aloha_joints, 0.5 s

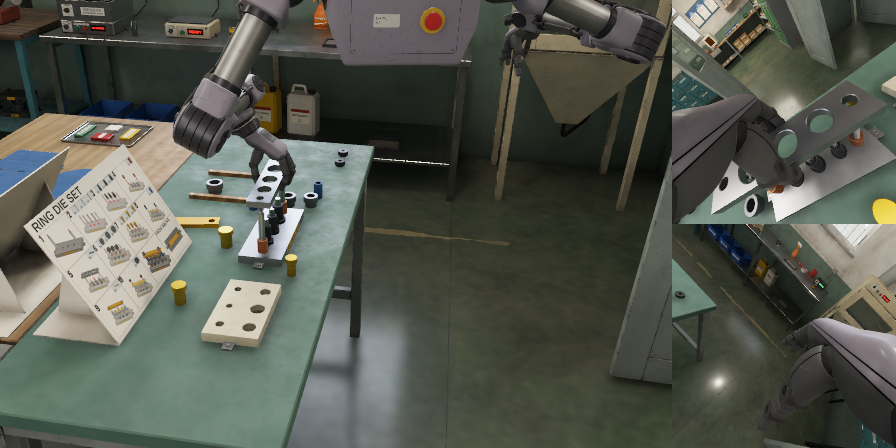R joints -13 69 127 43 -62 40, 449 -425 376, 0 0 -100, 100 0 0, 96, tips 15 -12 123, 26 105 124, 5 106 125, -16 106 122, -40 102 103. L joints -33 30 130 61 -91 -86, 173 264 161, -1 2 -100, 27 96 2, 48, tips 15 -14 125, 23 -78 126, 5 -76 125, -14 -78 122, -35 -78 109. Torso joints 673. Base. Camera -1330 258 869, 87 -9 -48, -10 -100 2
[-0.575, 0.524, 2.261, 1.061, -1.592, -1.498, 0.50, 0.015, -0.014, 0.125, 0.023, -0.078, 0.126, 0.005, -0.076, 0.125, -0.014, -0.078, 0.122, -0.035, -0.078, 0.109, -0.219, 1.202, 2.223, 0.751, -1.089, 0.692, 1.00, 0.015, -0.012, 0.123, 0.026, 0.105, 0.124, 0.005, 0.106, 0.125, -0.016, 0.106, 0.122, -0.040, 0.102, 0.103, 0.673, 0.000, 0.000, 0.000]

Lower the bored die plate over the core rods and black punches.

[-0.524, 0.405, 2.161, 0.959, -1.667, -1.593, 0.34, 0.016, -0.048, 0.116, 0.022, -0.060, 0.122, 0.005, -0.069, 0.123, -0.014, -0.074, 0.121, -0.037, -0.076, 0.109, -0.214, 1.192, 2.222, 0.751, -1.097, 0.685, 1.00, 0.015, -0.012, 0.123, 0.026, 0.105, 0.124, 0.005, 0.106, 0.125, -0.016, 0.106, 0.122, -0.040, 0.102, 0.103, 0.673, 0.000, 0.000, 0.000]
